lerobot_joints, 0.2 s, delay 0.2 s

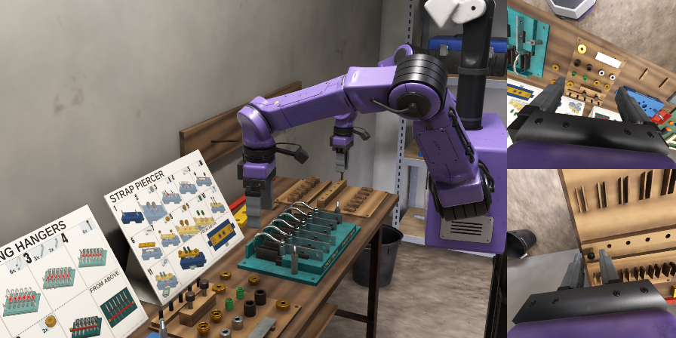R joints 151 43 -29 86 -8 -56 -6, 408 -608 77, 0 0 -100, 20 98 0, 30. L joints 163 29 14 103 -10 -82 43, 479 284 261, 0 0 -100, 0 100 0, 94. Torso joints 719. Base. Camera 177 1411 759, 26 -91 -32, -96 -26 -2
{"right_j1.pos": 151.0, "right_j2.pos": 43.0, "right_j3.pos": -29.3, "right_j4.pos": 86.4, "right_j5.pos": -7.7, "right_j6.pos": -55.9, "right_j7.pos": -6.2, "right_grip.pos": 32, "left_j1.pos": 163.4, "left_j2.pos": 28.7, "left_j3.pos": 14.2, "left_j4.pos": 103.3, "left_j5.pos": -10.0, "left_j6.pos": -82.0, "left_j7.pos": 43.5, "left_grip.pos": 100, "t1.pos": 719.1, "forward.pos": 0.0, "left.pos": 0.0, "turn_left.pos": 0.0}

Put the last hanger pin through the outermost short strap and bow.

{"right_j1.pos": 149.7, "right_j2.pos": 43.6, "right_j3.pos": -28.7, "right_j4.pos": 86.0, "right_j5.pos": -8.1, "right_j6.pos": -54.8, "right_j7.pos": -6.5, "right_grip.pos": 32, "left_j1.pos": 163.3, "left_j2.pos": 28.6, "left_j3.pos": 14.2, "left_j4.pos": 103.3, "left_j5.pos": -10.0, "left_j6.pos": -82.0, "left_j7.pos": 43.5, "left_grip.pos": 100, "t1.pos": 719.1, "forward.pos": -0.1, "left.pos": 0.1, "turn_left.pos": 0.0}
